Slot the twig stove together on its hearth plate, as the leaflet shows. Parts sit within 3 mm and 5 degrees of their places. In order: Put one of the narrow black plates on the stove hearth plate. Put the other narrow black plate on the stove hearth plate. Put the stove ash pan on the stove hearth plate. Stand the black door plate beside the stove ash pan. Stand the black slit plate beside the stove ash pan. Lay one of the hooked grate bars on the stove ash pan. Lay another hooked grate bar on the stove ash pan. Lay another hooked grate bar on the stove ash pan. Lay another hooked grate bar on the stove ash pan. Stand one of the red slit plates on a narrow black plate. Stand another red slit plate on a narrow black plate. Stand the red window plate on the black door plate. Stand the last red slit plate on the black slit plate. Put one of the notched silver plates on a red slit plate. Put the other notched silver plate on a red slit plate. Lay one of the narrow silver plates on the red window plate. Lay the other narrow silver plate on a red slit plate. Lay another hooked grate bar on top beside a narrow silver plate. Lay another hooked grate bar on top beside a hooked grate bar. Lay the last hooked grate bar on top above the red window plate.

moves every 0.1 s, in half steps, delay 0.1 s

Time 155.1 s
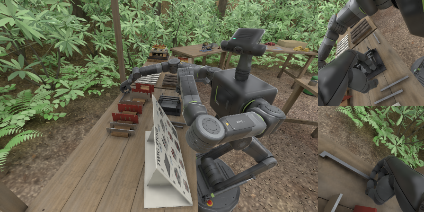C535 R431659528500600501403500522000t518536606i519555607m507544563r490542556l478541551e533596532 L538612434501600504483504402024t515472624i524434625m506434625r490460566l479461559e537583333

R498442480
R497446476
R496446471499500499500
R496450466
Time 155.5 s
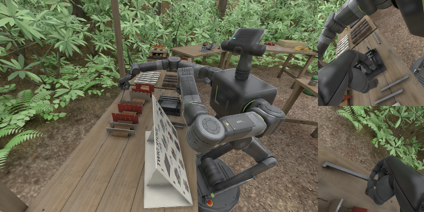C535 R430649524500600501403500522000t518536606i519555608m507545563r490543556l478541551e532593531 L538612434501600504483504402024t515472624i524434625m506434625r490460566l479461559e537583333

R495452464e489476485
R493456460
R493458460
R495458462
